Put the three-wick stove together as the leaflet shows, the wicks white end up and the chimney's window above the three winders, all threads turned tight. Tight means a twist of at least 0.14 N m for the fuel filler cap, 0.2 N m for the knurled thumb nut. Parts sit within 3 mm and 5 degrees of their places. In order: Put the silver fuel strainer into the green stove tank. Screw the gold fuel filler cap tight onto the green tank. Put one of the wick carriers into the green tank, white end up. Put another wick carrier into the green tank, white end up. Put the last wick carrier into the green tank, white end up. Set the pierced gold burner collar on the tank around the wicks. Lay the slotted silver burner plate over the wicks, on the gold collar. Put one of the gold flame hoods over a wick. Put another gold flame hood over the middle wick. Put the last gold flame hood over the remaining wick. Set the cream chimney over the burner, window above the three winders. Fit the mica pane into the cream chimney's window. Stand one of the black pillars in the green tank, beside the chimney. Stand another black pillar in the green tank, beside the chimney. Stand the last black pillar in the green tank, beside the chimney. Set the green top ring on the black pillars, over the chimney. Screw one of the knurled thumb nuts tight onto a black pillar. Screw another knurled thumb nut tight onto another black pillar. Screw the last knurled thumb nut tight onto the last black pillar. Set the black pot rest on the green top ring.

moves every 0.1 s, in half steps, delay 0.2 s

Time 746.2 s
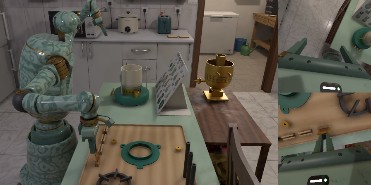C524 R460658460504600500498500400011e388613481 L441591717542590508520500402110e374583751

R516460526500458500500
R526460543500438502500e526484497
R533464554500430502500
R538470558500430500500
R536474560500430500500
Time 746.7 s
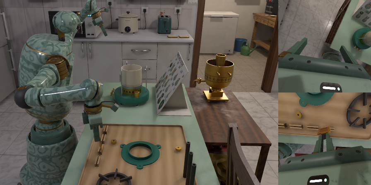C524 R464647467504600501535500406011e391608480 L441591717542590509520500402110e374583751

R536476562500428500500
R536476560500428500500
R536476560500430500500e549498504
R534478562500430500500
R534478562500428500500
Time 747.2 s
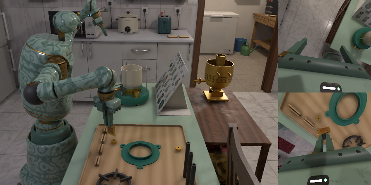C524 R474640484502600503586500449011e402604480 L441591717542590509520500402110e374583751

R530476563500430500500
R528476563500430500500
R527476565500428500500
R525476565500428500500
R521476566500430500500
